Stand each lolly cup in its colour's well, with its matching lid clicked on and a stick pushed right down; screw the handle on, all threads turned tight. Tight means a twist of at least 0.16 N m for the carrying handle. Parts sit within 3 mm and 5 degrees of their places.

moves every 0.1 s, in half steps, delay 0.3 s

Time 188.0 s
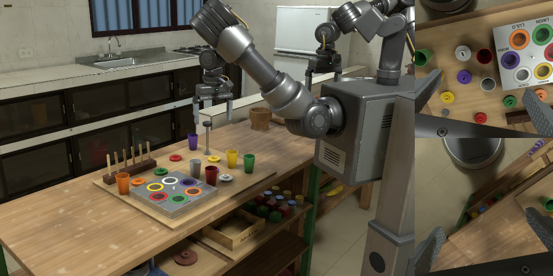C520 R603586594500600500407500463110e667505609 L504605572500600500407500463110e503518510

hold
R500498500 L500496500
R500490500e500490500 L500488500e500490500
R500478500e500478500 L500478500e500478500
R501466499e499464501 L501466501e499464501
R501456499e500456500 L501458499e500456500
R501448499e503452497 L501448499e501450499
R501442501e503450494 L500442500e506450497
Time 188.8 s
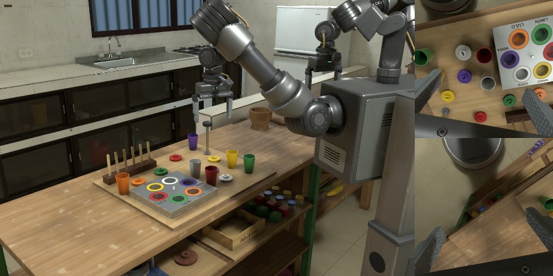C520 R603584594500600500407500463110e667503609 L503602572500600500407500463110e503516510

R501448501e503452497 L501446501e504452499
R500454500e500454500 L500452500e500454500
R500456500e499454501 L500456500e499454501
R500454500e499454501 L500454500e500454500
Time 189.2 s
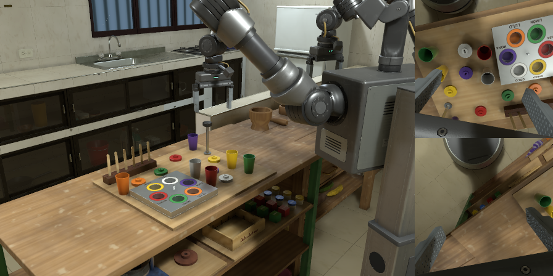C520 R603574594500600500407500463110e667494608 L503592572500600500407500463110e504506510

R500454500e500454500 L500454500e500454500
R500452500e501454499 L501452499e500454500
R500454500e500454500 L501456499e500454500
R501456499e500454500 L501456499e500454500
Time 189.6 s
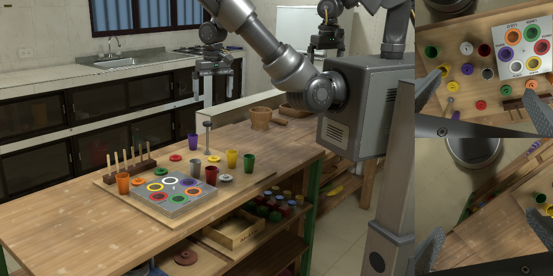C520 R603565594500600500407500463110e668484608 L503583572500600500407500463110e504497510

R500456500e500454500 L500454500e500454500
R500454500e500454500 L499454501e500454500
R500454500e500454500 L500454500e500454500
R501456499e499456501 L500456500e499456501
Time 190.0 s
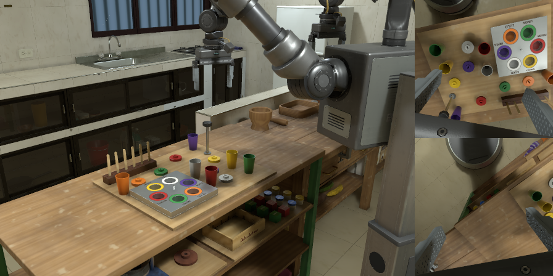C520 R603556594500600500407500463110e668475608 L504574572500600500407500463110e504488510

R500456500e499456501 L503456500e499456501
R500456500e499456501 L501456501e499456501
R501454501e500454500 L500454500e500454500
R501452501e500454500 L500452500e500454500
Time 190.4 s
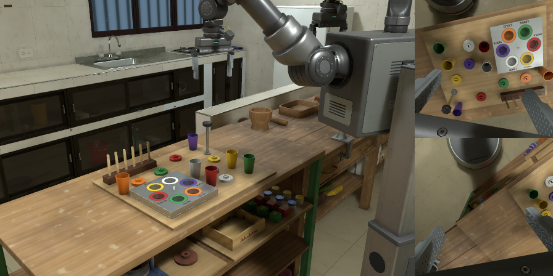C520 R603548594500600500407500463110e668466608 L503566572500600500407500463110e504479510

R500458500e499456501 L500458500e499456501
R501466499e497460506 L501466499e494460503
R501480499e497472506 L500480500e494472503
R500490500 L500490500
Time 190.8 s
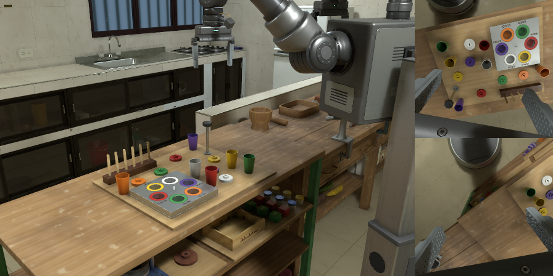C520 R603538594500600500407500463110e668457608 L503556572500600500407500463110e504470510

hold
hold
hold
hold
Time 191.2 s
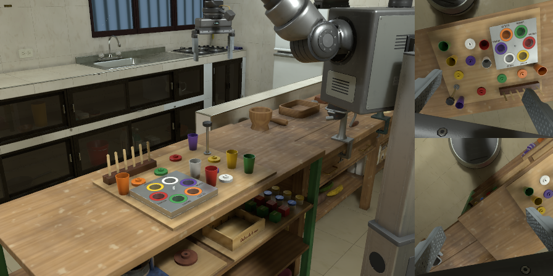C520 R603533594500600500407500463110e667451609 L504551572500600500407500463110e503464510

B500500501
B500500505
B500500511
R500500500 L500500500 B500500517
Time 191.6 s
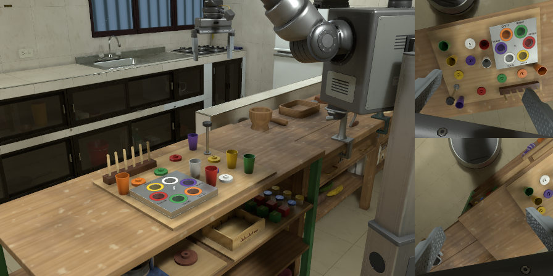C520 R603533594500600500407500463110e667451609 L503551572500600500407500463110e503464510

B500500523
L500500497 B500500528
B500500533
R499500499 B500500538
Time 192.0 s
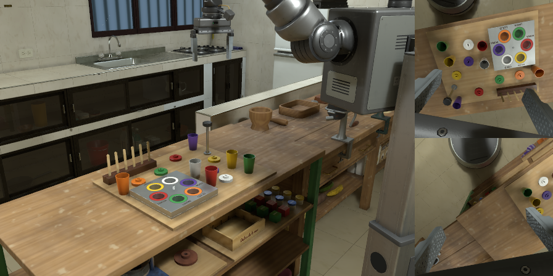C520 R602533594500600500408500461110e665451610 L503551569500600500408500461110e503464506

B500500544
L499500499 B500500549
B500500554
L500500497 B500500558
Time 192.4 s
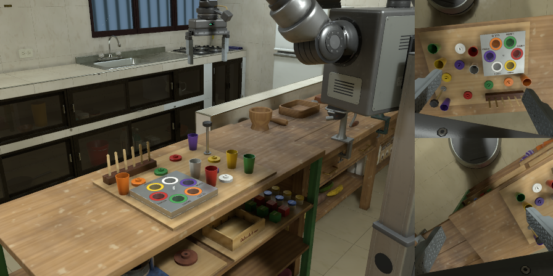C520 R595533590500600500411500453110e656451612 L499551557500600500412500453110e506464494

B500500562
R501498499 B500500566
L501498499 B500500569
L501498499 B500500573
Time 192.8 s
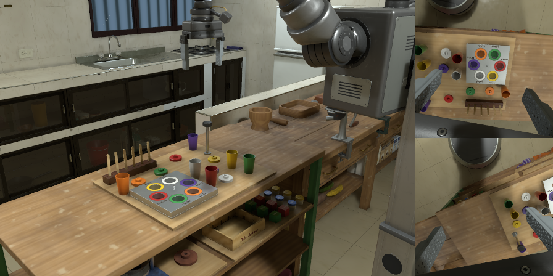C520 R584533582500600500421500439110e642451614 L495551533500600500421500439110e512464474

B500500576
B500500578
B500500581
R501500499 B500500584
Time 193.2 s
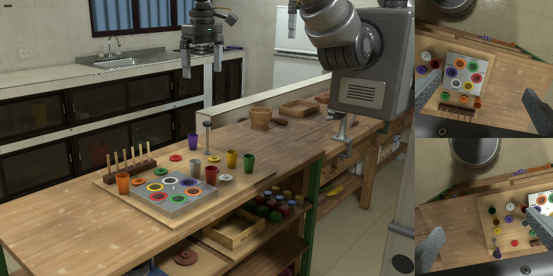C520 R573533570500600500435500424110e623451613 L496551504500600500435500424110e524464449

B500500585
B500500586
B500500589
B500500587
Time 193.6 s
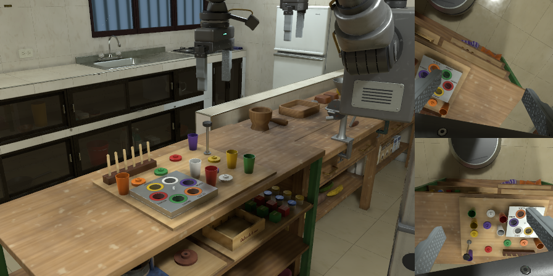C520 R565533556500600500452500412110e602451607 L503551475500600500452500412110e545464424

B500500589
B500500589
B500500588
B500500586
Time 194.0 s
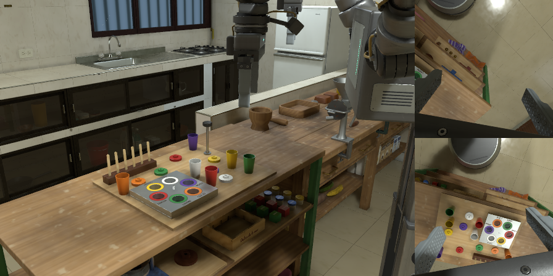C520 R559533533500600500479500402110e582451595 L522551439500600500479500402110e573464404

B500500585
B500500583
B500500582
B500500579
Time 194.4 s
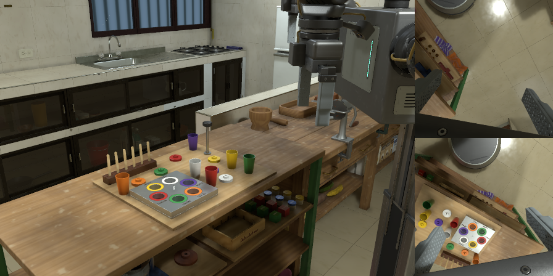C520 R558533513500600500505500400110e565451578 L548551412500600500505500400110e606464391

B500500576
B500500573
B500500571
B500500567
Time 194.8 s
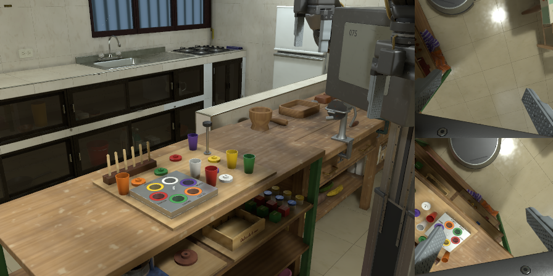C520 R562533496500600500526500403110e554451559 L573551395500600500526500404110e639464388

B500500563
B500500558
B500500553
B500500549
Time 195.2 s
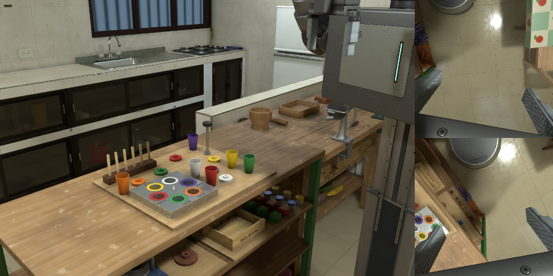C520 R571533479500600500548500412110e548451541 L605551384500600500549500413110e667464391

R497500503 B500500545
B500500539
B500500533
L497500500 B500500528
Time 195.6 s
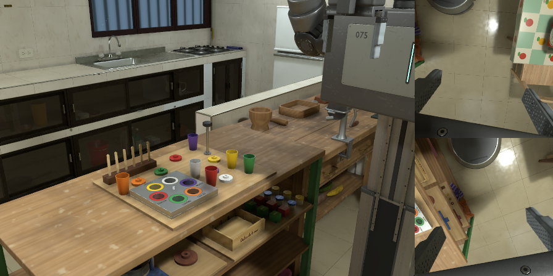C520 R579533469500600500562500422110e546451526 L629551380500600500562500422110e688464398

B500500523
B500500517
L496498501 B500500511
B500500506
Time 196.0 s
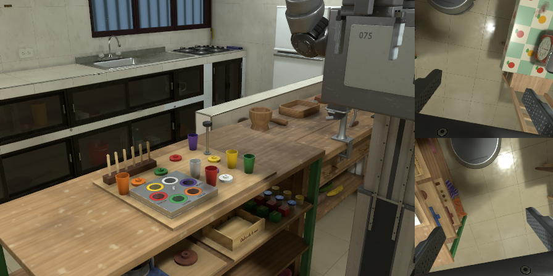C520 R584533463500600500570500428110e546451517 L643551380500600500570500429110e700464404

B503500498
B510500486
B521500470
R490502496 L490502496 B531499455
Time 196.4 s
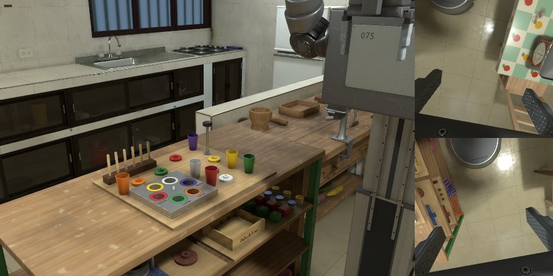C520 R587533461500600500572500431110e546451514 L648551381500600500573500431110e704464406

B540498443
R482504496 B547497434
R486502500 B552497430
B553497428
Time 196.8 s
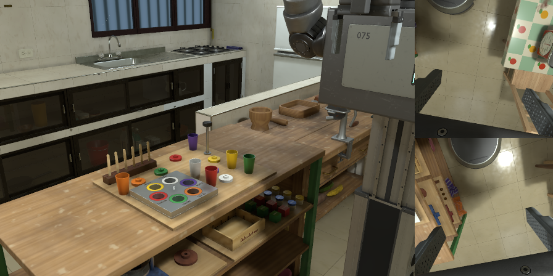C520 R579532461499600500567500426110e540451515 L634550376499600500567500426110e690464396

L500496506 B553496426
B552496427
B547497436
L500500503 B541498447
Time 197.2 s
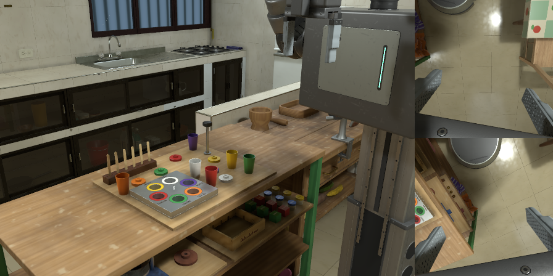C520 R548533459500600500551500414110e524451521 L585551364500600500551500414110e647464374

B533498455
B523499468
R513496502 B512499483
R516496502 L516496502
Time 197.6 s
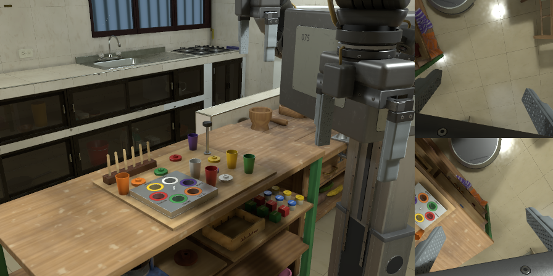C520 R522533465500600500533500405110e511451530 L539551365500600500533500406110e602464362

hold
hold
L501500499
hold
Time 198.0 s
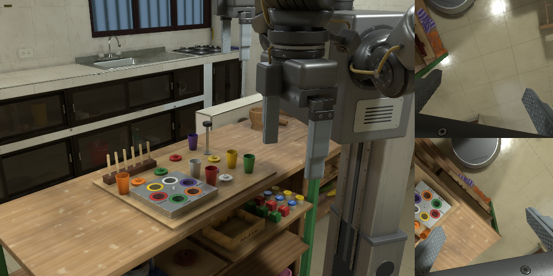C520 R514533468501600500527500404110e507451533 L525551367501600500527500404110e587464360

hold
hold
hold
hold
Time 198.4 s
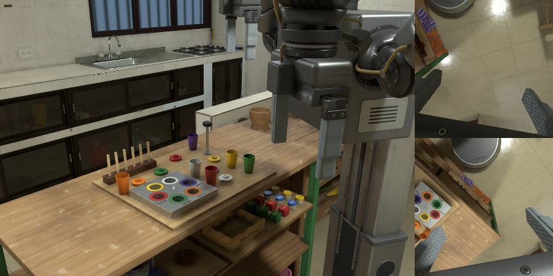C520 R516532467500600500527500404110e507451533 L528551366500600500527500404110e588464359

hold
hold
R483510517500506500500
R466522537500512500493
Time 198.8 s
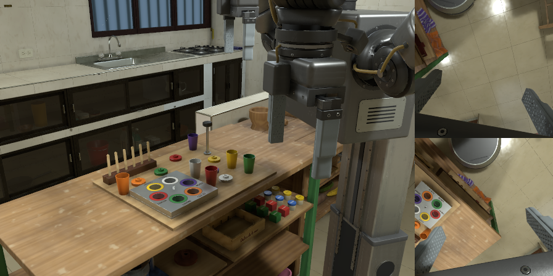C520 R515533468500600500527500404110e507451533 L527551366500600500527500404110e588464359

R450544555500518500500
R443560565500522500488
R439572569500526500500
R436574569500528500495
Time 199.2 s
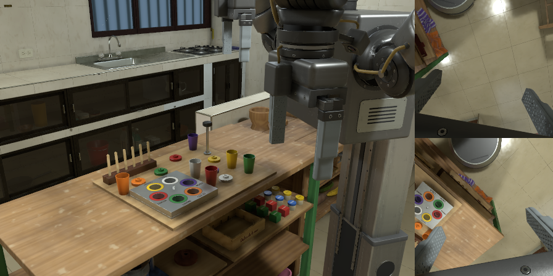C520 R513535470500600500523500403110e505452536 L527551366500600500527500404110e588464359

R439574569500528500500
R442576569500528500495e452544553
R449576570500528500500
R453578575500528500495
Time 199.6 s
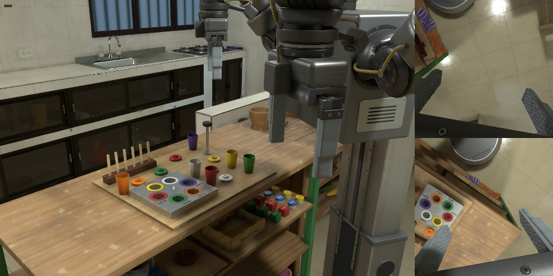C520 R501548484500600500507500400093e493460545 L527551367500600500527500404110e588464359

R460580579501526501500
R464580578501526501495
R471580579501526501500e467554558
R475582580500528500495e471558562
